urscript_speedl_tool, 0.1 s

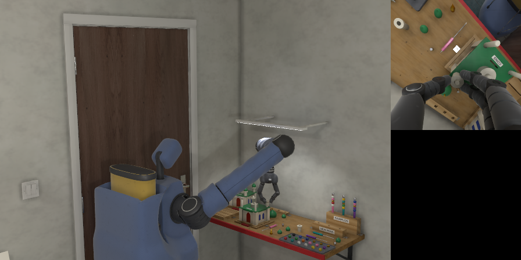R 433 903 2906, -4 100 2, -99 -4 13, 16, tips 0 -21 176, 15 17 178, -15 19 178. Base. Camera 1049, 0 16 99, 100 1 0

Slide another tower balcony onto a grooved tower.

speedl(in_tool([0.010, 0.005, 0.010, 0.00, 0.00, 0.00]), a=5)
rq_move(253)
set_thumb([0.000, 0.000, 0.000])
set_index([0.000, 0.000, 0.000])
set_middle([0.000, 0.000, 0.000])
set_base([0.000, 0.000, 0.00])
